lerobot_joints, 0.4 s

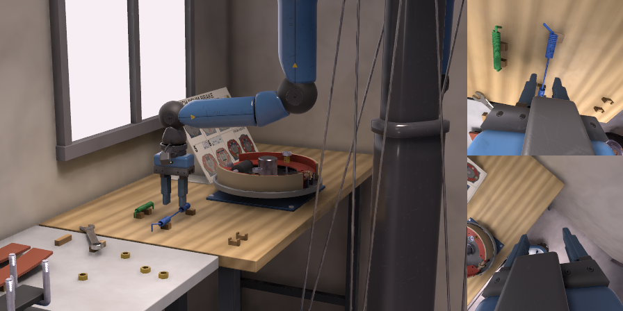R joints 31 -2 130 13 -106 -25, 427 -370 1093, 42 0 -91, 0 -100 0, 69. L joints 54 -9 94 0 -85 -99, 253 452 842, 0 0 -100, -71 -71 0, 34. Torso joints 830. Base. Camera -1552 1109 1412, 89 -41 -23, -42 -91 0
{"right_j1.pos": 31.4, "right_j2.pos": -2.4, "right_j3.pos": 130.1, "right_j4.pos": 13.2, "right_j5.pos": -105.5, "right_j6.pos": -25.3, "right_grip.pos": 74, "left_j1.pos": 53.9, "left_j2.pos": -9.2, "left_j3.pos": 94.2, "left_j4.pos": 0.1, "left_j5.pos": -84.7, "left_j6.pos": -99.0, "left_grip.pos": 37, "t1.pos": 830.1, "forward.pos": 0.0, "left.pos": 0.0, "turn_left.pos": 0.0}

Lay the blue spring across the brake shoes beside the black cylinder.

{"right_j1.pos": 31.3, "right_j2.pos": -2.4, "right_j3.pos": 130.1, "right_j4.pos": 13.2, "right_j5.pos": -105.5, "right_j6.pos": -25.3, "right_grip.pos": 74, "left_j1.pos": 53.7, "left_j2.pos": -8.3, "left_j3.pos": 90.2, "left_j4.pos": 0.2, "left_j5.pos": -82.1, "left_j6.pos": -98.9, "left_grip.pos": 20, "t1.pos": 830.0, "forward.pos": 0.0, "left.pos": 0.0, "turn_left.pos": 0.0}
